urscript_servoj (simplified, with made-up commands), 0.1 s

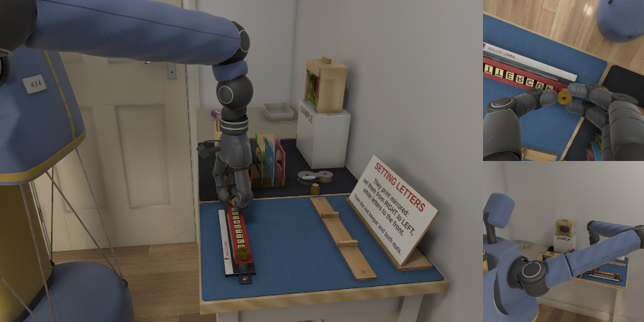R joints 112 44 -113 110 -78 12 37, 723 -271 39, -1 0 -100, -45 89 0, 13, tips 0 -20 159, 15 16 160, -15 15 160. Torso joints 535. Base. Camera 793 -1012 481, -6 91 -41, 100 7 0
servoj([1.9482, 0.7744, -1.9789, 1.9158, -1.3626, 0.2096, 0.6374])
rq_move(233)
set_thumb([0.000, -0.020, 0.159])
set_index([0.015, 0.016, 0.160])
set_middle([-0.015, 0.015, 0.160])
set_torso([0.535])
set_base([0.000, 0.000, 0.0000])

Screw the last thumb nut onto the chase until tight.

servoj([1.9286, 0.7847, -1.9496, 1.9159, -1.3783, 0.2046, 1.0559])
rq_move(255)
set_thumb([0.000, -0.016, 0.157])
set_index([0.015, 0.014, 0.160])
set_middle([-0.015, 0.011, 0.159])
